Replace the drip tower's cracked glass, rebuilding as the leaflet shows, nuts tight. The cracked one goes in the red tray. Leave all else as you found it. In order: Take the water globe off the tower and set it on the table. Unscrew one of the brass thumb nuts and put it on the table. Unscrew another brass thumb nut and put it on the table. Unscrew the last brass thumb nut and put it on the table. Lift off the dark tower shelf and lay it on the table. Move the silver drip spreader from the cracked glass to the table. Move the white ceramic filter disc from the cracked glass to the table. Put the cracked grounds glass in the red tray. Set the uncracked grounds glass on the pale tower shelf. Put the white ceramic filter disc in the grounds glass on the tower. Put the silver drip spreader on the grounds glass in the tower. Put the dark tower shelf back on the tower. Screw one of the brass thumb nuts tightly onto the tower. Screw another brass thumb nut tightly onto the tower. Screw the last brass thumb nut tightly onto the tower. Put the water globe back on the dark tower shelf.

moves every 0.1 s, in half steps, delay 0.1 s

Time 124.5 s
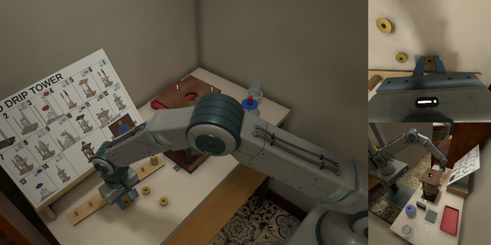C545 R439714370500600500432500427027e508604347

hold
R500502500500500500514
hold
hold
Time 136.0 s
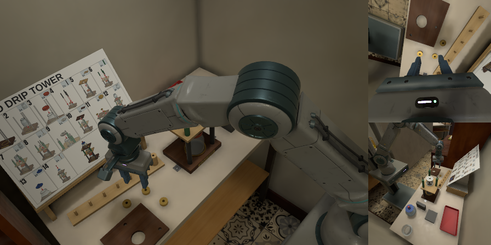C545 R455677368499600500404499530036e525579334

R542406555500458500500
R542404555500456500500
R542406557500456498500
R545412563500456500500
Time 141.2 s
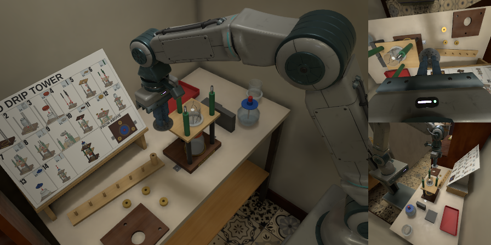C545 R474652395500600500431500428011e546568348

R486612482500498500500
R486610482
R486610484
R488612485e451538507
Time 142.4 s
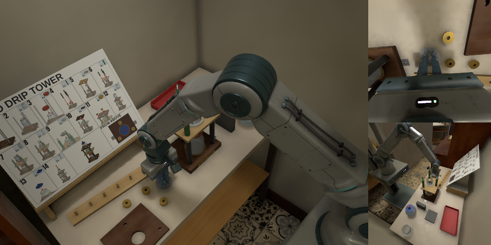C545 R468711388500600500432501427011e522589355

R500510500
hold
hold
R502506500498500500519
hold
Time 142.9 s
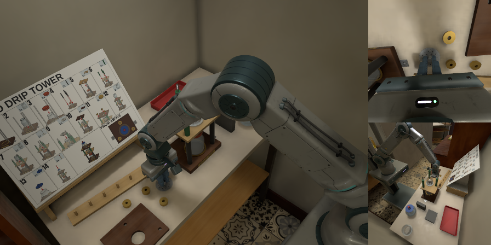C545 R468712388500600501432500427011e521590355

hold
R500500498
hold
hold
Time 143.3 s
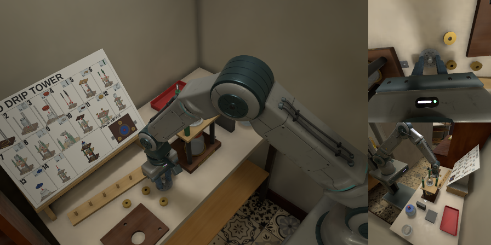C545 R469713388500600500432500427030e521591356

hold
R500484500
R500464500
R502432504
R505408507
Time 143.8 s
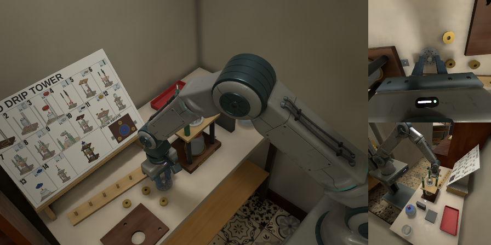C545 R468710388500600500432500427030e522589355

R509390511
R513384513500500500488
R514382516
R514382516
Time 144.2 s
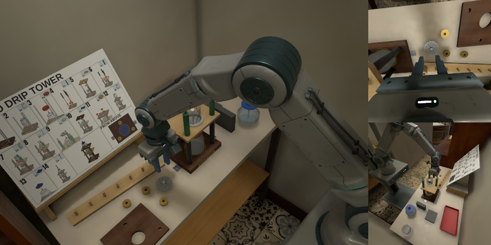C545 R470689390500600500432500427021e531579352

R512382517
R512384517
R516384520
R521386525
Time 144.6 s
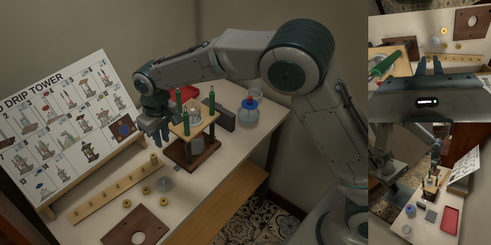C545 R472665393500600500432500427018e541571349

R532394540
R542410555
R556438573
R565466584
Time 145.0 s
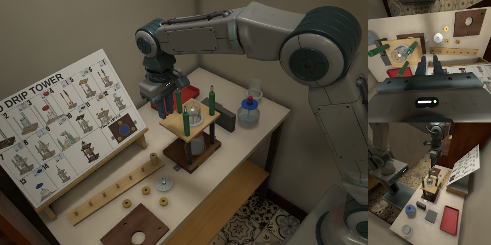C545 R478643401500600500432500427018e548567349

R570490590500502500500
R567510586
R547542562
R526568533
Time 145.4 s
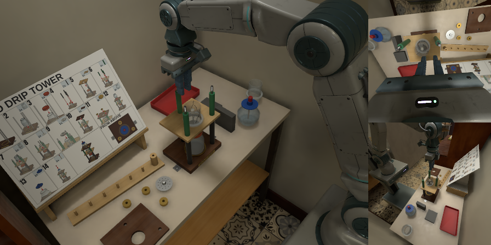C545 R492640418500600500431500428018e552567355

R509566513
R504546504
R500524500
hold
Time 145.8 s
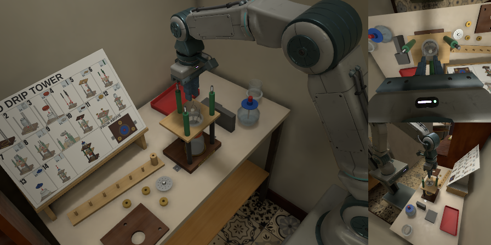C545 R496652423500600499431500428018e551568359

hold
hold
hold
R500514498
R500528496
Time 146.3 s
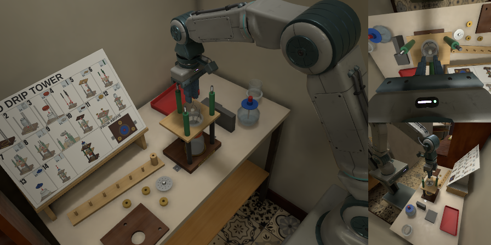C545 R495653423500600500431500428018e551569359

R498536496
R498532498
R500530498
R500528498
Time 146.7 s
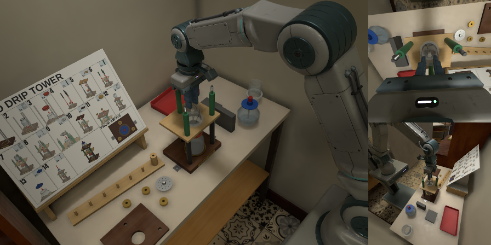C545 R495659422500600500431500428018e550569359

R500526500
R500522500e488506499
R500514500
hold
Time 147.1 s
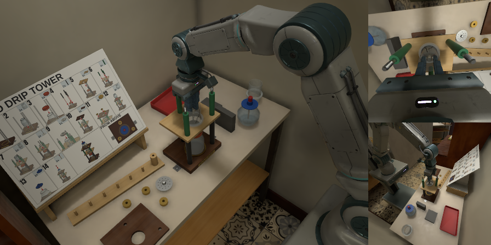C545 R495664422500600500431500428018e548571360

hold
hold
R500500500502500500482
hold
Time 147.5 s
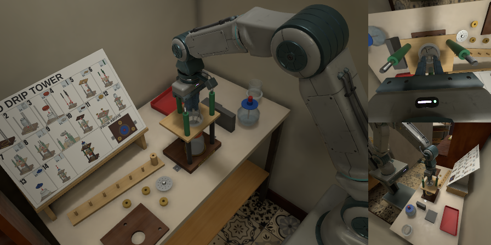C545 R495665422500600500431500427018e547571360

hold
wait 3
R500486502
R500468502
R502448500
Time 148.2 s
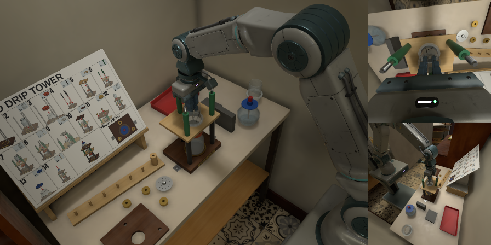C545 R495664422500600501431500427011e548571359

R502438498
R500432500
R500430500
R502426500
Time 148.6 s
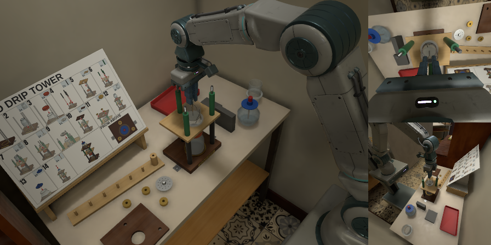C545 R495652422500600501431500428011e551568357

R502422500
R500408498
R501400488
R507410458
